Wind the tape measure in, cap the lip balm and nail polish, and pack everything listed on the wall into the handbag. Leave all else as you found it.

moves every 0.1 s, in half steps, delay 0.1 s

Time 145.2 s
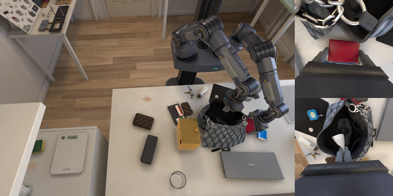C558 R611713364499600500510500401004e571621423 L658748355486599502516500599098e641645412

hold
hold
hold
hold
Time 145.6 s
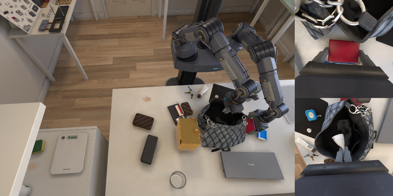C558 R611714363500600500510500401004e571621422 L658748355486599502516500599098e641645412

hold
hold
R497498501
hold
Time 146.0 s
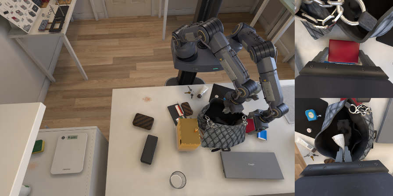C558 R611714363500600500510500401004e571621422 L658748355486599502516500599098e641645412

hold
hold
R501522503
R499548502
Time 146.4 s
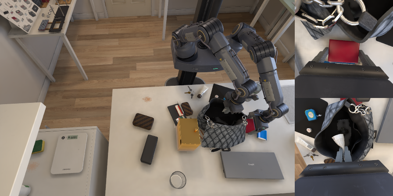C558 R611715363500600500510500401004e571622422 L658748355486599502516500599098e641645412

R499568502
R497574501
R497574498
R497568493
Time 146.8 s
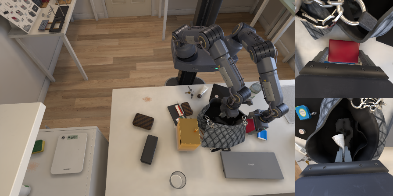C558 R611731363500600500510500401004e573629417 L658748355486599502516500599098e641645412

R497568493
R498568499
R499556502
R499540502500498500536
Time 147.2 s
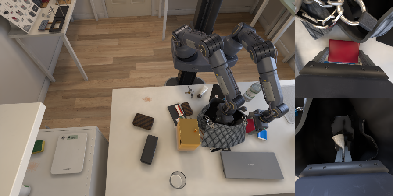C558 R610745362500600500510500401004e575637413 L658748355486599502516500599098e641644412

R499520502
hold
R499498502498500499500
R499498502
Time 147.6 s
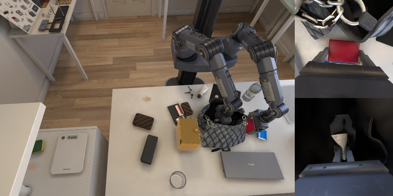C558 R610747362500600500511500401029e575639412 L658748355486599502516500599098e641644412

hold
hold
hold
hold
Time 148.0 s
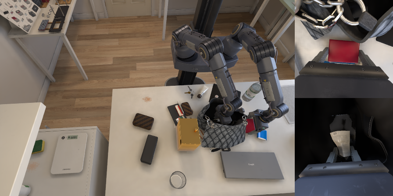C558 R610747362500600500511500401040e575639412 L658748355486599502516500599098e641645412

R501470503 L499472502
R501438503 L499444502
R501402503 L499408502
R498384503 L499390502
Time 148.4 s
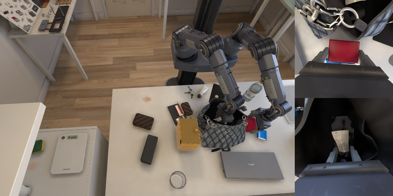C558 R610736362500600499511500401040e574632415 L658738355486599502516500599098e640638415

R492370505500504500500 L499376502
R484376511500512500497 L496378502500496500500
R448418532500534500500 L475400506501472503500
R413466553502556501500 L452428511500446504500
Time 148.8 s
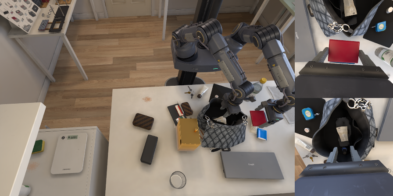C558 R606713365500600499499499400040e567618424 L657714355485599501508501600098e638627423

R393504562502566501500e455446548 L435462515499428506500
R388524566500570500497e460456544 L430484516496418507500
R394538565500570500500 L430498516496416507500
R394546565500570500497 L428500515496416507500
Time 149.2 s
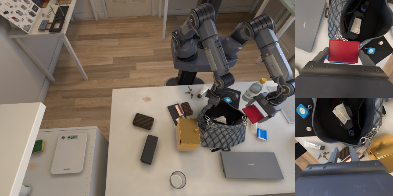C558 R583717378500600499452499412035e558608434 L643709358483598489453502588098e626621432

R396550561500566500500 L430500516494418506500e427496548
R395554563500566500497 L429500518494416506500e420502552
R401552560500564500500 L430498516493416503500e413516555
R408550557500560500497 L431500515493416503500
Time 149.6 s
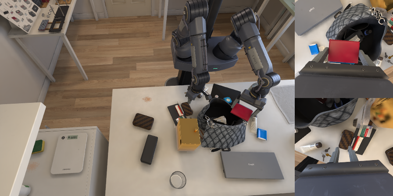C558 R562728391500600499417500444029e552606437 L628710361490597477412502547098e610621443

R424540545500550500500 L433500514492420502500
R449526530500534500497 L442500515493430500500
R476512516502516501500 L458510512495448501500
R493504508 L472520509497464501500
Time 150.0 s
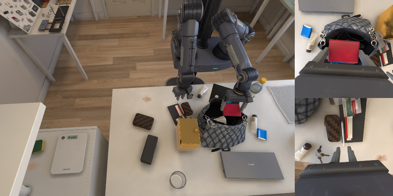C558 R550734398500600500405500469023e548607436 L615711364503595470400503498098e593631454

L491516504499482502500
hold
hold
L501498503500500500500
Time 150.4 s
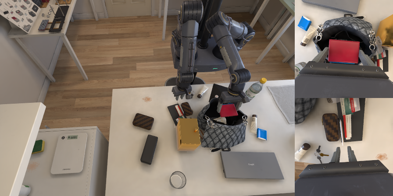C558 R550735398500600500405500469023e548607436 L614713364505595470401502490098e591634454

hold
hold
hold
hold
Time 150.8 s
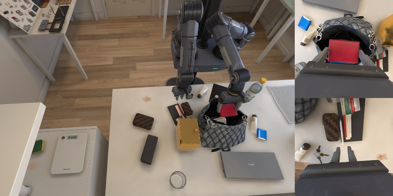C558 R550735398500600500405500469023e548607436 L614713364505595470401502490098e591634455

L503498502
R503498502
hold
hold
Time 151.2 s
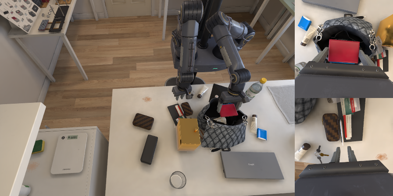C558 R551734398500600500405500469023e548607436 L614713364505595470401502490098e591634455

hold
R502520504 L502520501
R504542505 L502544501
R505554503 L502566501
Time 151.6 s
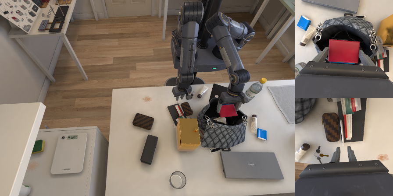C558 R551739399500600500405500469023e549609433 L614717364505595470401502490098e590636453

R505550503497502501500 L502574501
R505540503 L500572496
R502530504500500500497 L500566488
R502516501 L498560485
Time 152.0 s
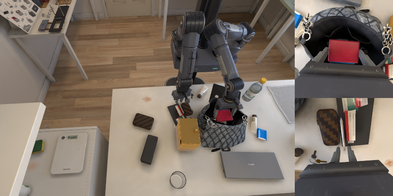C558 R552748399500600500405500469023e551615426 L614733363505595470401502490098e589643448

L498554487
R502498501498500499497 L500548493
L501534498500500500508
R501498503500500500497 L501518503
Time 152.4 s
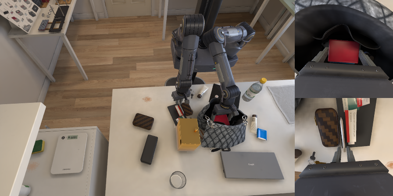C558 R551749399500600500405500469017e550616425 L613743361505595470401502490098e589649444

hold
R502498501499500502497
hold
R502500501500500500497
